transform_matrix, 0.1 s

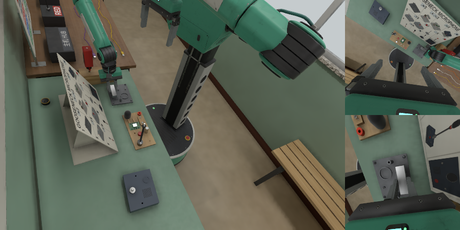R 398 -189 55, -3 19 -98, 89 -44 -11, 24. L 422 53 535, 0 0 -100, 0 -100 0, 110. Base. Camera 901 433 866, -60 -27 -76, -64 73 25
right matrix: 0.452 0.892 -0.030 0.398 0.878 -0.438 0.193 -0.189 0.159 -0.113 -0.981 0.055; gripper: 0.024
left matrix: 1.000 0.000 -0.003 0.422 0.000 -1.000 0.002 0.053 -0.003 -0.002 -1.000 0.535; gripper: 0.110
base: 0.000 0.000 0.000

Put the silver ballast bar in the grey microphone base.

right matrix: 0.445 0.895 -0.024 0.398 0.880 -0.433 0.194 -0.190 0.164 -0.107 -0.981 0.048; gripper: 0.001
left matrix: 1.000 0.000 -0.003 0.421 0.000 -1.000 0.002 0.053 -0.003 -0.002 -1.000 0.536
